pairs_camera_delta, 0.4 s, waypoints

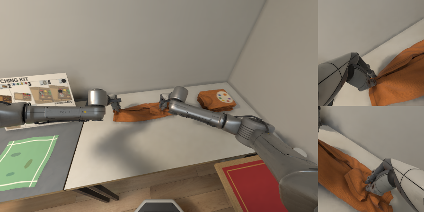R 21 10 830, -17 69 70, -31 -71 63, 0, tips 17 41 135, 26 55 136, 7 57 136, -11 52 130. L -264 19 786, 10 67 74, 17 72 -68, 0, tips 17 -40 135, 25 -55 136, 7 -56 136, -11 -52 131. Base. Head 0 46. Camera 642, 0 -69 -72

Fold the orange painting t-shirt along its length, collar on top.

R: position x=+6 y=-1 z=+1 rotation rx=-0.1 ry=-0.3 rz=+0.3 thumb thumb_x=+2 thumb_y=+20 thumb_z=-8 index index_x=-4 index_y=-11 index_z=-4 middle middle_x=-1 middle_y=-6 middle_z=-3 ring ring_x=+0 ring_y=+0 ring_z=+0 | L: position x=+7 y=+2 z=-1 rotation rx=-0.1 ry=+0.4 rz=+0.3 thumb thumb_x=+1 thumb_y=-18 thumb_z=-6 index index_x=-3 index_y=+11 index_z=-4 middle middle_x=+0 middle_y=+6 middle_z=-3 ring ring_x=+0 ring_y=+0 ring_z=+0 | base forward=+0 left=+0 turn_left=+0.0
